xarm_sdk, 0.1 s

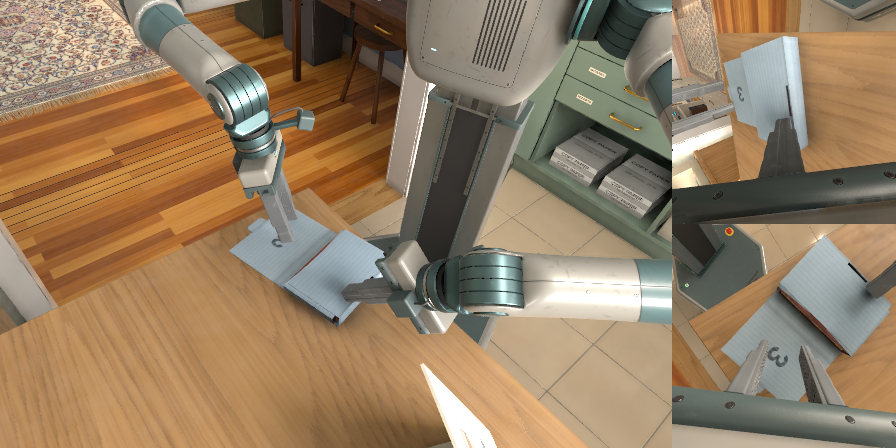R 502 -148 50, -8 26 -96, 88 48 6, 47. L 562 21 41, -6 -71 -70, 7 69 -72, 0. Base. Camera 977 206 669, -61 -33 -72, -52 85 5
right.set_servo_cartesian([502.1, -147.6, 50.1, 176.6, -15.3, 119.4])
right.set_gripper_position(309)
left.set_servo_cartesian([561.7, 21.0, 41.1, -134.2, 0.4, 175.0])
left.set_gripper_position(0)
base.move(0.0, 0.0, 0.0)

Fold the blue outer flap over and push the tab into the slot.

right.set_servo_cartesian([501.3, -177.6, 48.5, 177.3, -11.0, 132.7])
left.set_servo_cartesian([560.5, 21.4, 31.1, -135.1, 0.0, 175.0])
base.move(0.1, 0.0, 0.0)
